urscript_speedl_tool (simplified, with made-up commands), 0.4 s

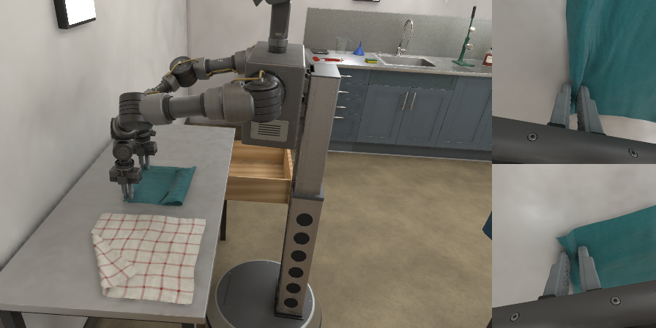R -409 818 1426, 0 100 0, 100 0 -7, 13. L -417 817 1194, 0 100 0, 100 0 -8, 10. Base. Camera 1631, 3 48 88, 100 -5 0

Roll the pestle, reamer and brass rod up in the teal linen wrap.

right: speedl(in_tool([0.000, 0.011, 0.000, 0.00, 0.00, 0.00]), a=5)
right: rq_move(242)
left: speedl(in_tool([0.002, 0.010, 0.000, 0.00, 0.00, 0.00]), a=5)
left: rq_move(238)
set_base([0.000, 0.000, 0.000])
